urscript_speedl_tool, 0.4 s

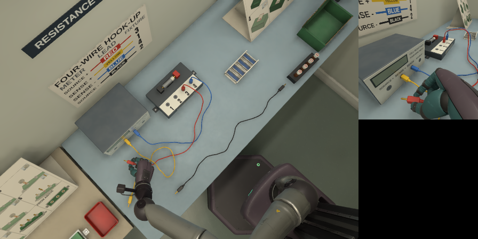R -195 1087 56, -57 78 28, 44 0 90, 2, tips 13 34 125, 16 58 127, 6 45 63, -10 43 56, -22 42 51. Base. Camera 1160, 0 98 22, 100 0 0

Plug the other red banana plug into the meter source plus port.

speedl(in_tool([0.041, 0.005, 0.087, -0.34, 0.00, 0.40]), a=5)
rq_move(255)
set_thumb([0.001, -0.003, 0.001])
set_index([0.000, 0.003, 0.001])
set_middle([0.000, 0.000, 0.000])
set_ring([0.000, 0.000, 0.000])
set_little([0.000, 0.000, 0.000])
set_base([0.000, 0.000, 0.000])
